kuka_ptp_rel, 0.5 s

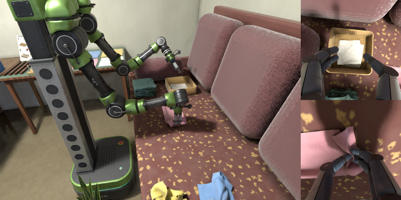R joints 6 16 86 41 -101 95, 566 -202 719, 0 0 -100, -5 -100 0, 0, tips 0 -6 145, 12 9 146, -12 6 147. L joints 7 22 100 43 -95 87, 679 208 883, 50 0 -87, 1 -100 0, 60, tips 0 39 145, 12 -38 146, -12 -38 146. Torso joints 519. Base. Camera 322 -1043 1454, 9 83 -55, 99 -14 -5

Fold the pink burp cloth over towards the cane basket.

R: PTP_REL {A1 -0.36, A2 0.25, A3 3.40, A4 0.47, A5 -2.50, A6 2.70}
L: PTP_REL {A1 0.02, A2 -0.05, A3 0.12, A4 0.02, A5 -0.03, A6 0.02}
L: GRIP(60.2)
